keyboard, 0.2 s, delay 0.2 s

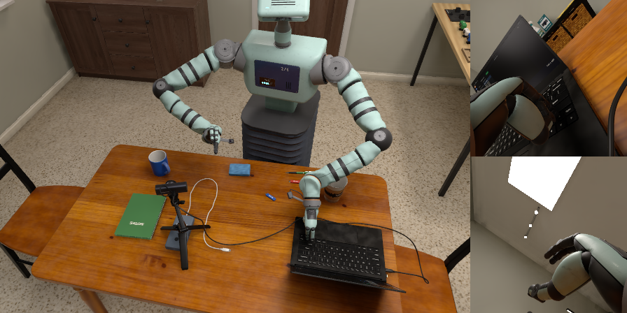R -101 819 911, 8 -1 -100, 2 -100 1, 48, tips 12 9 104, 18 69 105, 3 70 106. L 225 1122 720, -2 97 -26, 3 26 96, 0, tips 18 -37 68, 15 -40 105, 6 -37 63. Base. Camera 1151, -3 69 72, 100 4 0

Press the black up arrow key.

L> r4
